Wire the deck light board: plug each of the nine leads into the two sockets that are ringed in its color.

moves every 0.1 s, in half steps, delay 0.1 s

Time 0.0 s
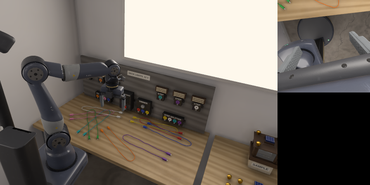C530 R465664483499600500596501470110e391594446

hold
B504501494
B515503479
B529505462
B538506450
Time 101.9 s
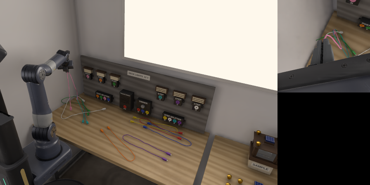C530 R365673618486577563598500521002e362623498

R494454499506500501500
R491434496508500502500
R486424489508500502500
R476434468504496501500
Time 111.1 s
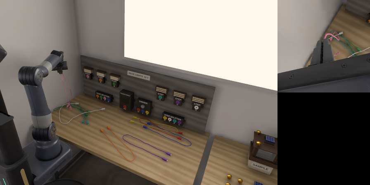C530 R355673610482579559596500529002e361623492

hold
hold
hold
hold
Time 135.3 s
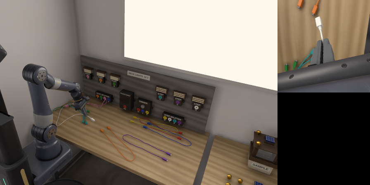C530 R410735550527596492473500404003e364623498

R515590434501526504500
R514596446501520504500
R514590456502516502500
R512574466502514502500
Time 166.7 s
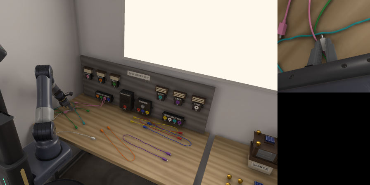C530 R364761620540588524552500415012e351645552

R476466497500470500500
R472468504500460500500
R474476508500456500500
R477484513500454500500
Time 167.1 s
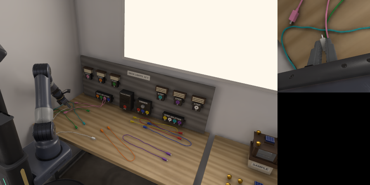C530 R358755621532588534573500432012e351640546

R476494517502452500500
R477506520502454500500
R481518520500458500500
R486528517500462500500
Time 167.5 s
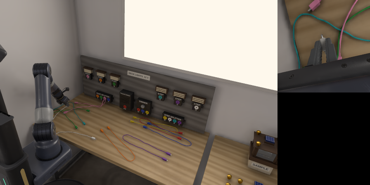C530 R353757625519588543592500461012e352641546

R492530510500474500500
R497526503500488500512
R500514500
hold
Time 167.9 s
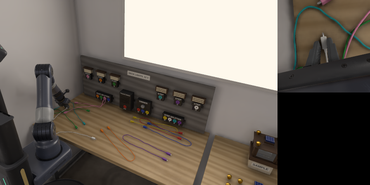C530 R352762627513588545596500472024e353643550

hold
R501496496
R500484492
R497470485
R495458478
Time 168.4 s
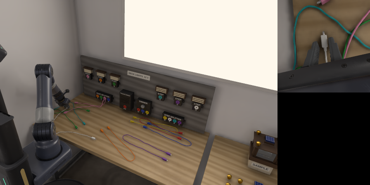C530 R352760626513588545596500472024e353641547

R493452474
R493452474
R497462479
R499478487
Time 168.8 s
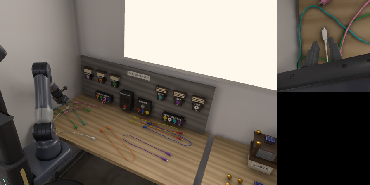C530 R350750621513588545596500472024e353635538

hold
hold
hold
R502498500502486500500
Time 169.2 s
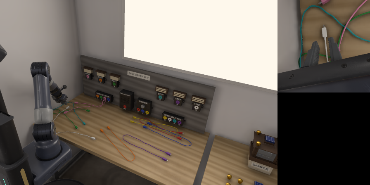C530 R350749620513588545596500472024e353635538

R500498500502470500500
R500500498500460500500
R501502496500454500503
R503502497500454500500
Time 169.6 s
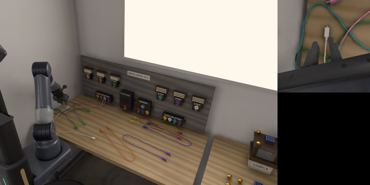C530 R350749620500588547600501499027e357634537

R503500497500454498500
R501500496500450498500
R499502496500446498500
R499502496500444500500
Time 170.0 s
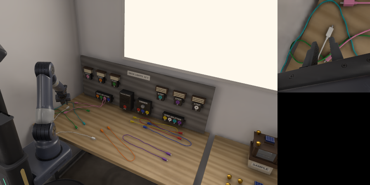C530 R350750619484588544594500535027e361635538

R499500494500444500500
R501500494500444500500
R502502492500444500500
R502502492502444498503
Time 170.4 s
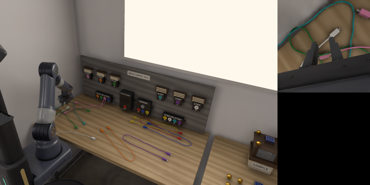C530 R350750618466588533571501571027e365637541

R502500492502444498500
R502502490500444500500
R504502491500444500500
R504502491500446500500
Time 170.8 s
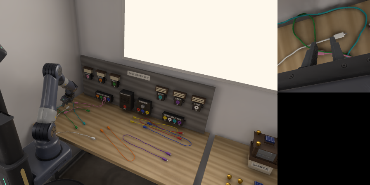C530 R350750617456588517535500594030e368641546

R504502491500446498500
R504502491500446498500
R506502489500444500500
R506502489500446500503
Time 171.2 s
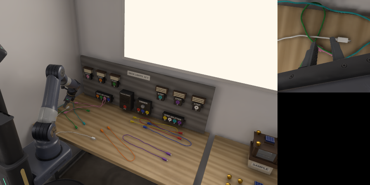C530 R351751615453588498494500600030e370645552

R506502489500446500500
R506502489500444500500
R508502492500446498500
R508500492500448498500
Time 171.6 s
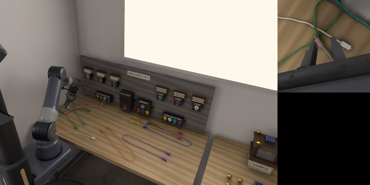C530 R353752613458588479454499589033e369650558

R508500492500448500500
R508502492500456500500
R508502493500466500500
R505500495500478500500
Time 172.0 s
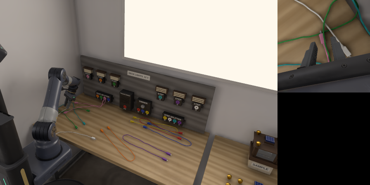C530 R354752612467588466427499569033e368654562

R501498496500490500500
hold
R500498498
hold
R513498505500508500500
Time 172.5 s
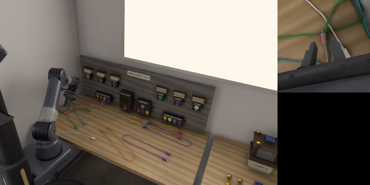C530 R354752612469588465424499565033e367655562

R536498520500522500500
R562498536500538500496
R583498551500550500500
R592500557500556500494
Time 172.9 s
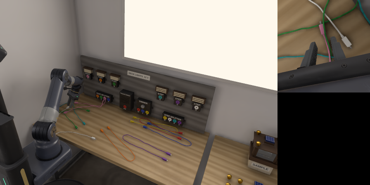C530 R364752618462588472439500580029e375658564

R594500558500558500500
R583498551500552500500
R565498539502538500500
R540498523502524500500
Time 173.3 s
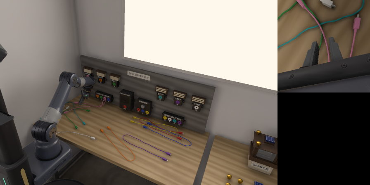C530 R383752630454588488475500597025e386664565

R518498510
R504498501500502498500
hold
R498498498
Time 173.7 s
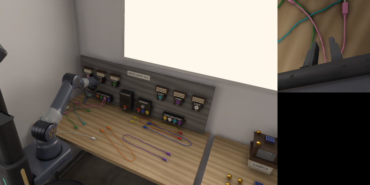C530 R386752633454588492483500598025e388665565

R495506497500500500495
R486518491
R478532487500500500493
R476538487
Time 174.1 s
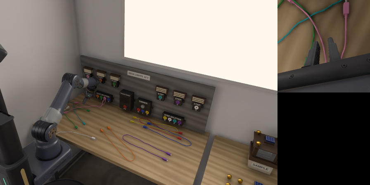C530 R384755632454588492483500599017e387665566

R480540487
R492532492502498500500
R498522498
R500508498
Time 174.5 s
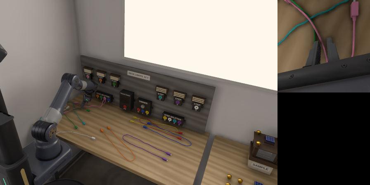C530 R381763630454588492482500598017e386667567

R500504498500500500482
hold
hold
hold
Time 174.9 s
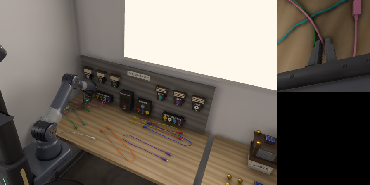C530 R381763629453588491482501598003e386667567

hold
hold
R493484492502504498500
R488464481502506498500
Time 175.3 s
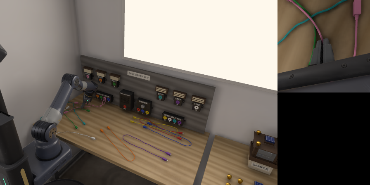C530 R381762629454588492483500599003e386665566

R485440466502506500500
R483428457500508500500
R483422455500512498500
R486422454499514496500
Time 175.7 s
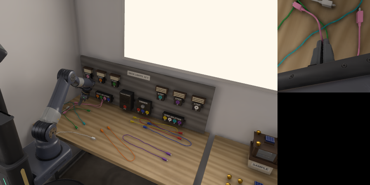C530 R377748621454589496490499599003e382651556

R490420455499518494500
R491418457500522492500
R500416465500526492500
R510414475500530492500
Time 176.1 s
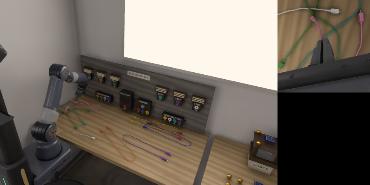C530 R375731612460591503507499600003e377637540

R518418485497530493500
R522424495497528493500
R521440498497524493500
R515458499499518496500
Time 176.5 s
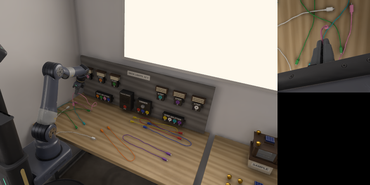C530 R380715611466594510527500596003e374632530

R506476499
R502492498
hold
hold
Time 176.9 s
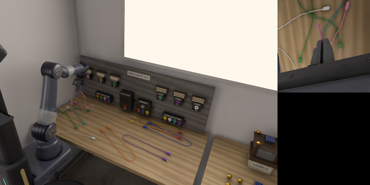C530 R380712611467594511531500595003e374631529

hold
hold
hold
hold
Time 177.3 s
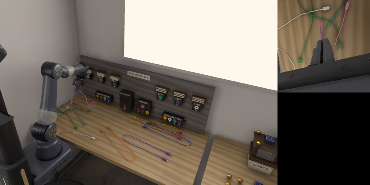C530 R380712611467594511531500595003e374631529

hold
hold
hold
hold
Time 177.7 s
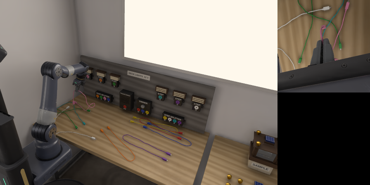C530 R380712611467594511531500595003e374631529

hold
hold
hold
hold
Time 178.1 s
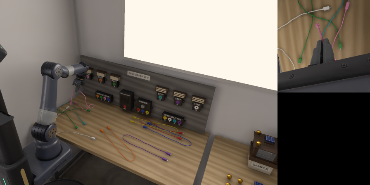C530 R380712611467594511531500595003e374631529

hold
hold
hold
hold
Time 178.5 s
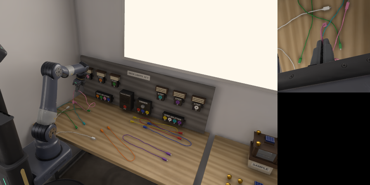C530 R380712611467594511531500595003e374631529

hold
hold
hold
hold
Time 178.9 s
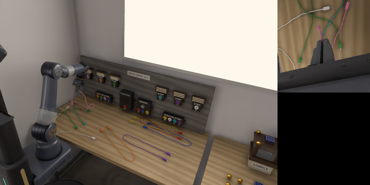C530 R380712611467594511531500595003e374631529

hold
hold
hold
hold
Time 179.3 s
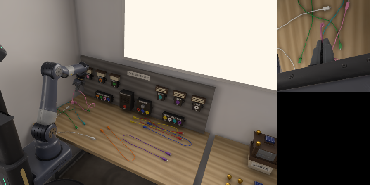C530 R380712611467594511531500595003e374631529

hold
hold
R526500504500498498500
R553504510499494496500
